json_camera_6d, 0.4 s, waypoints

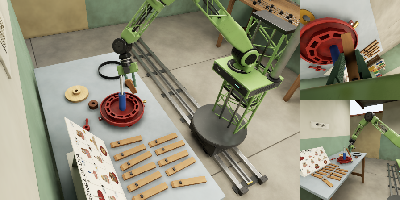R -103 -70 1313, 20 95 24, 97 -18 -14, 29. Base. Camera 1819, 7 -71 -70
{"arm": {"position": [-0.103, -0.070, 1.313], "rotation": [0.088, -0.259, 0.962, 0.975, -0.176, -0.136], "gripper": 0.029}, "base": [0.000, 0.000, 0.000]}

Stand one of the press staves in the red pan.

{"arm": {"position": [-0.184, -0.095, 1.325], "rotation": [-0.248, 0.043, 0.968, 0.936, -0.248, 0.251], "gripper": 0.015}, "base": [0.000, 0.000, 0.000]}
